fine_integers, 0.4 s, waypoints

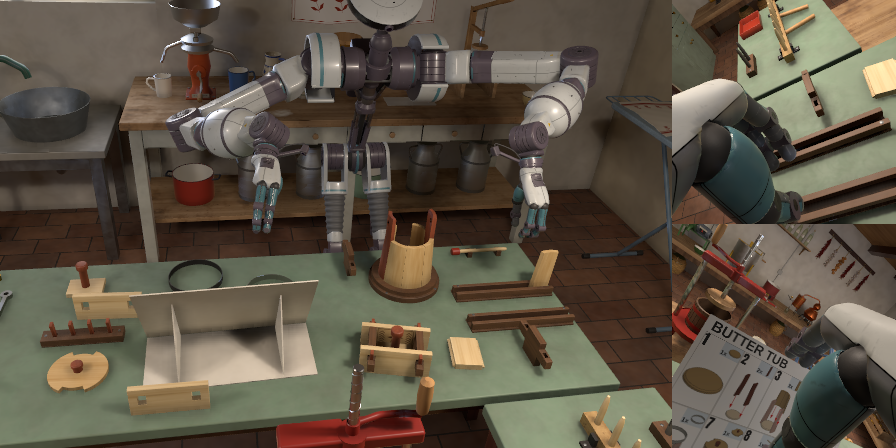R 777 -431 313, 39 -13 -91, 90 -15 40, 119, tips 21 -14 152, 30 130 154, 6 130 154. L 734 296 228, -3 -7 -100, -99 -14 4, 34, tips 21 -31 153, 34 -85 154, 9 -85 155. Base. Camera 2053 -515 1121, -83 17 -54, 17 98 5
77669,-43073,31256,21193,17778,3070,11900,2137,-1359,15191,2992,12964,15358,577,13031,15450,73424,29558,22821,23198,-20069,328,3396,2114,-3074,15284,3396,-8492,15433,910,-8529,15453,0,0,0

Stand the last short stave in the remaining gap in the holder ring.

77674,-43083,31231,21198,17775,3054,11900,2125,-1353,15192,2996,12954,15362,572,13023,15453,76024,38880,19694,22118,-21940,-320,3541,2091,-3051,15283,3397,-8613,15434,909,-8595,15452,0,-3,0
